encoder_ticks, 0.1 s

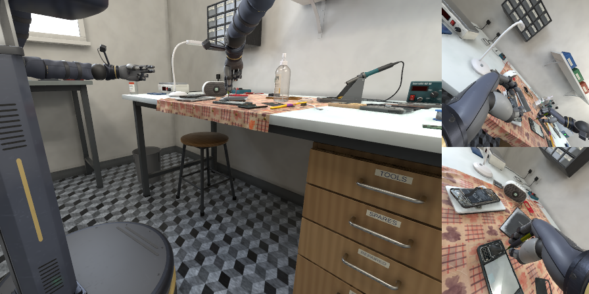R joints 61 47 -87 95 48 -30 29, 585 -146 823, 13 11 -99, 80 57 17, 5, tips 14 35 124, 25 56 126, 6 54 125, -10 41 61, -21 40 55. L joints -17 27 7 103 121 -36 -4, 471 230 904, 29 -96 0, -96 -29 0, 35, tips 15 -22 124, 24 -72 125, 6 -72 125, -10 -40 66, -22 -39 59. Torso joints 703. Base. Camera -222 -693 856, 77 56 -29, 59 -81 0
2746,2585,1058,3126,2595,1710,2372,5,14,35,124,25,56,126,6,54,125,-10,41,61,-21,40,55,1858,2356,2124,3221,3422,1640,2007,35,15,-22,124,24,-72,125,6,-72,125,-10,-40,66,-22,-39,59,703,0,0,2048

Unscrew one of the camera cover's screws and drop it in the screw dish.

2680,2570,1136,3160,2426,1609,2547,0,15,42,123,23,52,124,6,52,125,-10,41,62,-21,40,56,1859,2356,2124,3221,3422,1639,2006,35,16,-22,124,24,-71,125,6,-72,125,-10,-40,66,-21,-39,59,704,0,0,2048
